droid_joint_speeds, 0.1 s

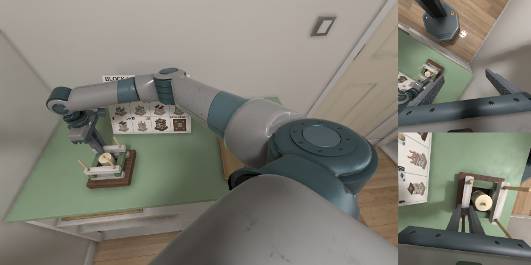R joints 75 15 -84 73 75 -88 9, 691 -51 890, 0 0 -100, -74 67 0, 21. L joints 101 47 -70 102 -76 115 -121, 562 291 1241, 0 0 -100, 0 100 0, 128. Torso joints 765. Base. Head -46 50. Camera 110 -54 1485, 44 -46 -77, -72 -70 0

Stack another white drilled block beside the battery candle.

[0.00, -0.02, 0.00, -0.03, -0.01, 0.00, -0.01, 1.00, 0.00, 0.00, 0.00, 0.00, 0.00, 0.00, 0.00, 0.00, 0.000, 0.000, 0.000, 0.00, 0.00, 0.00]
